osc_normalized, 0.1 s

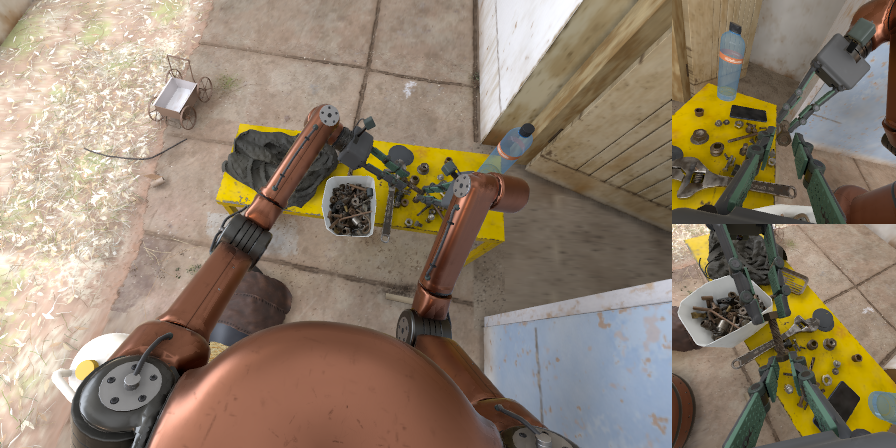R 687 -186 613, 37 37 -85, 91 -35 24, 20. L 713 -102 637, -22 -87 -43, -97 16 17, 31. Camera 249 8 1422, 36 5 -93, 15 -99 0

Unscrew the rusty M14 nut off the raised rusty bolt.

[0.000, 0.000, 0.000, 0.000, 0.000, 0.000, 1.00, 0.001, 0.002, -0.003, -0.077, -0.301, -0.150, 0.54]
